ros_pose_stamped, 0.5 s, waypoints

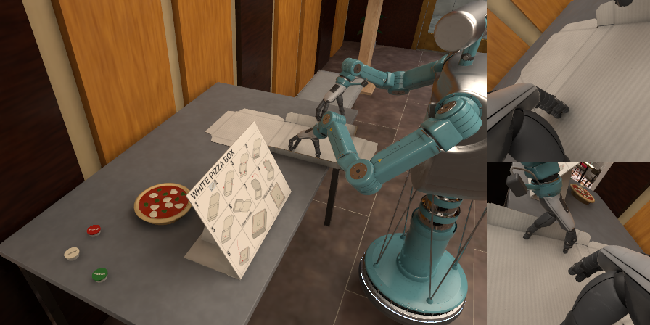R 505 -97 100, -10 9 -99, 63 78 1, 96, tips 14 -12 123, 22 106 124, 4 106 125. L 552 93 15, 3 -1 -100, -98 20 -3, 96, tips 15 12 122, 21 -105 124, 4 -108 125. Base. Camera 206 1326 885, 37 -72 -59, -89 -45 -2
right_pose: {position: {x: 0.5053, y: -0.0973, z: 0.1004}, orientation: {x: -0.332, y: -0.941, z: -0.025, w: 0.062}}
right_gripper: {position: 0.0960}
right_thumb: {thumb_x: 0.0143, thumb_y: -0.0125, thumb_z: 0.1228}
right_index: {index_x: 0.0215, index_y: 0.1056, index_z: 0.1243}
right_middle: {middle_x: 0.0040, middle_y: 0.1062, middle_z: 0.1253}
left_pose: {position: {x: 0.5515, y: 0.0935, z: 0.0147}, orientation: {x: -0.630, y: 0.776, z: -0.011, w: 0.008}}
left_gripper: {position: 0.0960}
left_thumb: {thumb_x: 0.0153, thumb_y: 0.0115, thumb_z: 0.1224}
left_index: {index_x: 0.0210, index_y: -0.1050, index_z: 0.1245}
left_middle: {middle_x: 0.0044, middle_y: -0.1085, middle_z: 0.1249}
base: {forward: 0.0000, left: 0.0000, turn_left: 0.000}

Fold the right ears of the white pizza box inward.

right_pose: {position: {x: 0.6030, y: -0.1689, z: 0.1027}, orientation: {x: -0.487, y: -0.870, z: 0.050, w: 0.065}}
right_thumb: {thumb_x: 0.0148, thumb_y: -0.0126, thumb_z: 0.1231}
right_index: {index_x: 0.0216, index_y: 0.1059, index_z: 0.1244}
right_middle: {middle_x: 0.0041, middle_y: 0.1060, middle_z: 0.1249}
left_pose: {position: {x: 0.5508, y: 0.0941, z: 0.0058}, orientation: {x: -0.629, y: 0.777, z: -0.002, w: 0.002}}
left_thumb: {thumb_x: 0.0163, thumb_y: 0.0075, thumb_z: 0.1233}
left_index: {index_x: 0.0204, index_y: -0.1054, index_z: 0.1240}
left_middle: {middle_x: 0.0049, middle_y: -0.1094, middle_z: 0.1251}
base: {forward: 0.0001, left: 0.0001, turn_left: 0.000}
